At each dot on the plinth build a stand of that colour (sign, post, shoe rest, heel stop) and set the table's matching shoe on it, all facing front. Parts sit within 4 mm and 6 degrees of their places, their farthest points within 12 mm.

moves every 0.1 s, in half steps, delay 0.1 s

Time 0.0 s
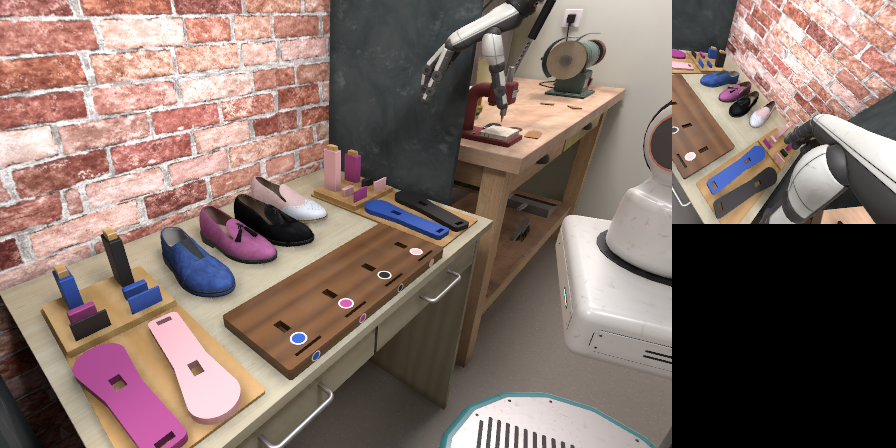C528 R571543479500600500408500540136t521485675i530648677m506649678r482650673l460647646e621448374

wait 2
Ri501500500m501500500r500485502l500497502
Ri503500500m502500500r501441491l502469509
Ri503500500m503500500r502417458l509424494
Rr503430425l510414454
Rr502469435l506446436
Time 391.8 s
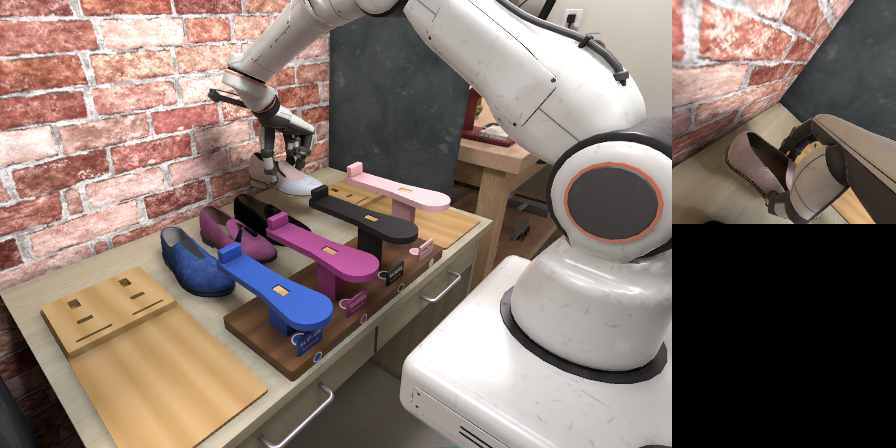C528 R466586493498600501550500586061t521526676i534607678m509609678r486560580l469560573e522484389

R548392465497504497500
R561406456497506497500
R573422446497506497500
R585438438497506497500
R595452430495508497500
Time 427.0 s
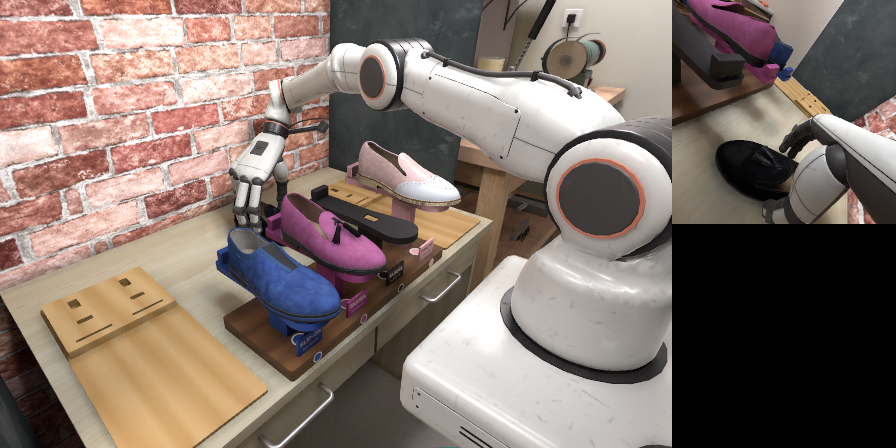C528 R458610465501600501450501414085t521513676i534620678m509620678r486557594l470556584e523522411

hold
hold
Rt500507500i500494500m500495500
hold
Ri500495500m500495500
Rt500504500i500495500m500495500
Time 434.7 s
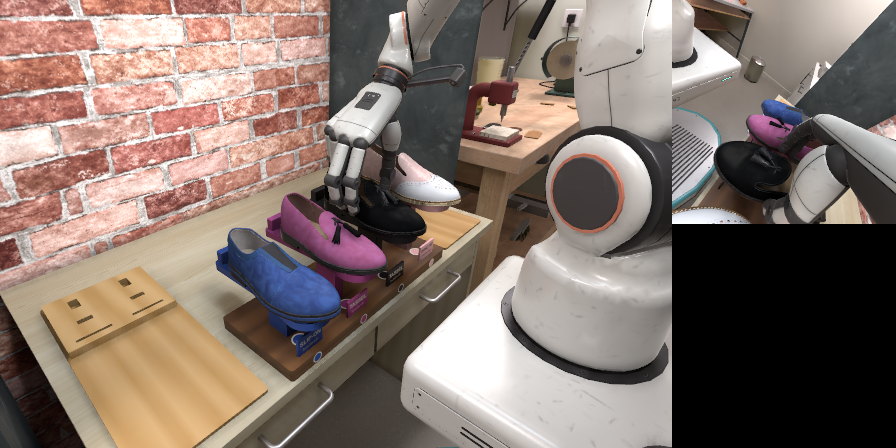C528 R514573419500600502431501427084t521514677i534619678m509619678r486557594l470555585e561453364

R500422498
R500404498
R503396497
R503404495
R504422493
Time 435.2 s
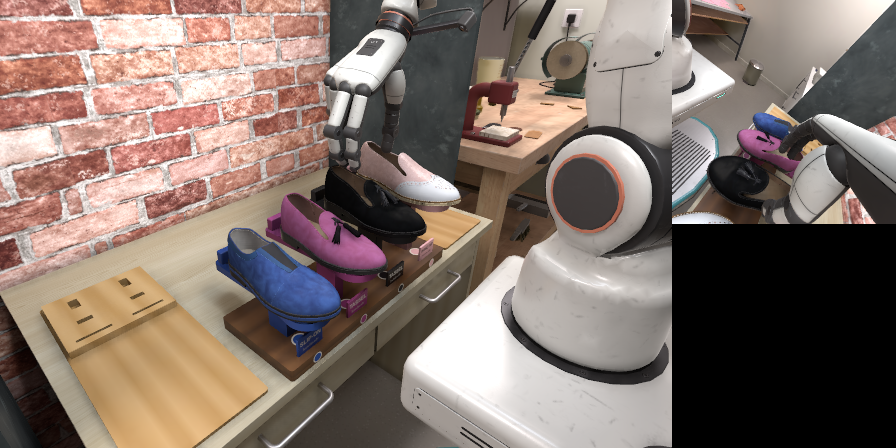C528 R514548418500600502431501427084t521514677i534619678m509619678r486557594l470555585e565449353

R504448493
R503472495
R500492500
R498510508
R498518512
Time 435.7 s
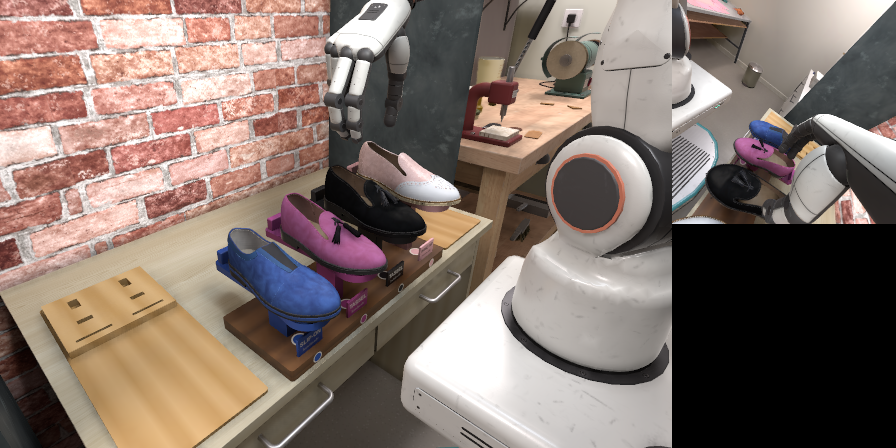C528 R514542418500600502431501427084t521514677i534619678m509619678r486557594l470556585e566449351

R498512508
hold
hold
hold
hold
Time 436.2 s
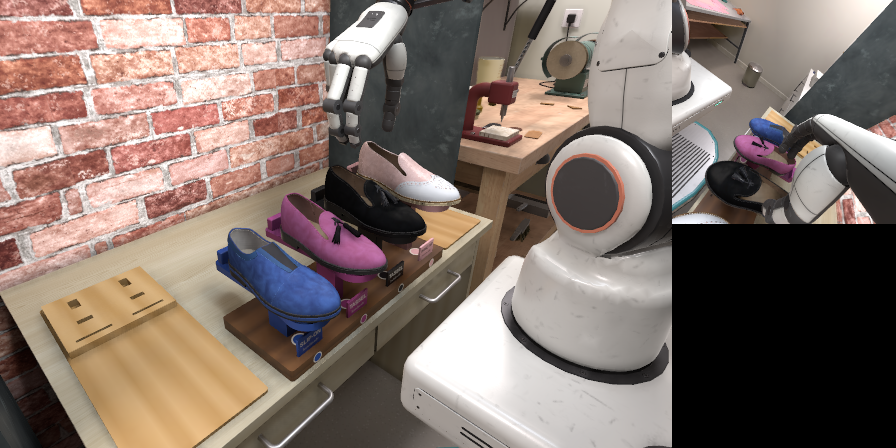C528 R514544419500600501431501427084t521514677i534619678m509619678r486557594l470555585e565449353

hold
hold
hold
hold
hold
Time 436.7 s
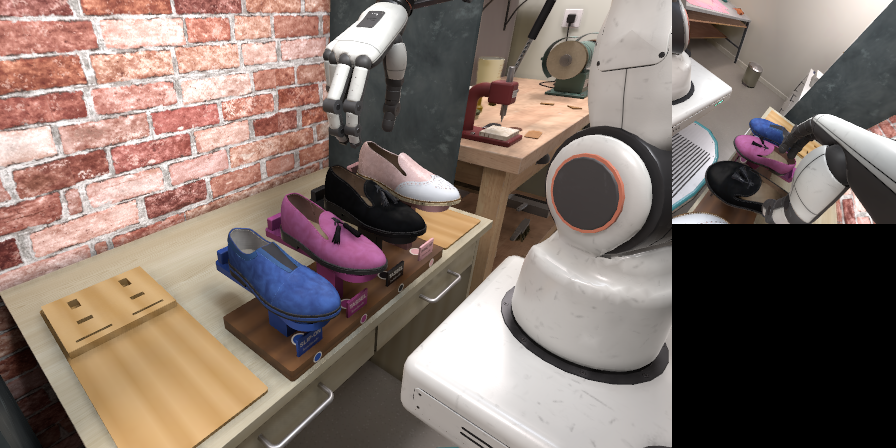C528 R514544419500600502431501427084t521514677i534619678m509619678r486557594l470555585e565449353

hold
hold
hold
hold
hold
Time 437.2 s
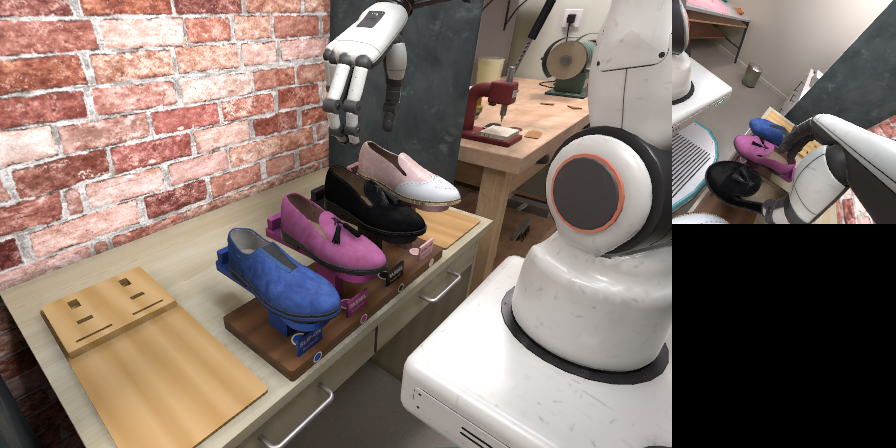C528 R514544419500600502431501427084t521514677i534619678m509619678r486557594l470556585e565449353

done
